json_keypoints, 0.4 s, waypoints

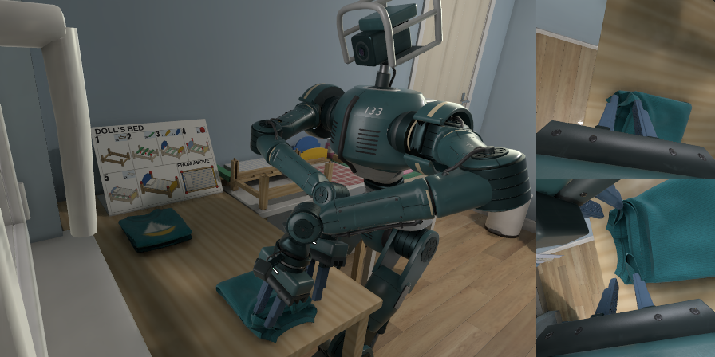R 418 217 832, 30 18 -93, 6 -98 -17, 26. L 542 228 835, 27 -14 -95, 6 -99 16, 26. Base. Camera 846 669 1312, -52 -78 -35, -84 54 5
{"right": {"points": [381.2, 195.2, 944.2, 416.3, 239.9, 836.0, 419.3, 194.7, 828.1]}, "left": {"points": [509.6, 245.3, 949.3, 542.9, 205.8, 838.6, 540.2, 251.1, 831.2]}, "base": [0.0, 0.0, 0.000]}

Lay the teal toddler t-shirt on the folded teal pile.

{"right": {"points": [380.6, 193.3, 960.2, 416.0, 239.8, 852.9, 418.9, 194.7, 844.2]}, "left": {"points": [509.9, 239.3, 966.0, 542.9, 205.4, 853.3, 540.1, 251.1, 848.2]}, "base": [-0.2, 0.3, 0.000]}
